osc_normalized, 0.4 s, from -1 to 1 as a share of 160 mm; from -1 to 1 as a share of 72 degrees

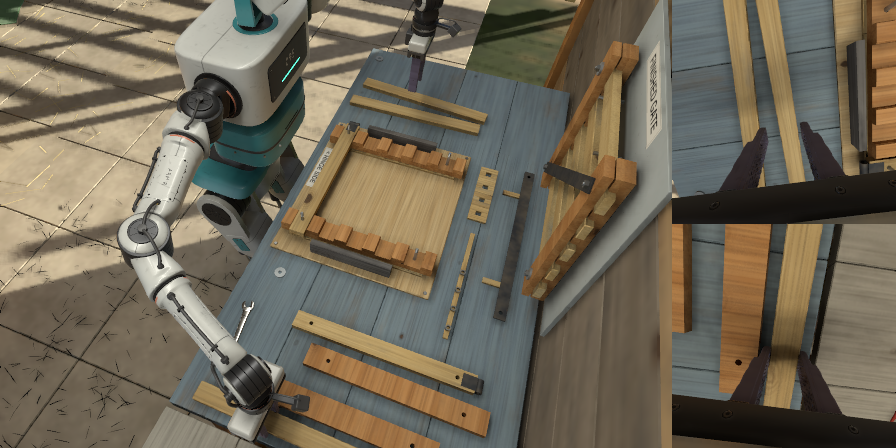R 380 -680 15, 0 0 -100, -1 -100 0, 39. L 391 330 128, 0 -1 -100, 0 -100 1, 48. Base. Camera 594 -849 1023, -21 55 -81, 93 36 0

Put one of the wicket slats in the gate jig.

[-0.002, 0.006, 0.147, 0.000, 0.000, 0.013, 0.56, 0.000, 0.000, 0.000, 0.000, 0.000, 0.000, 0.25, 0.000, 0.000, 0.000]
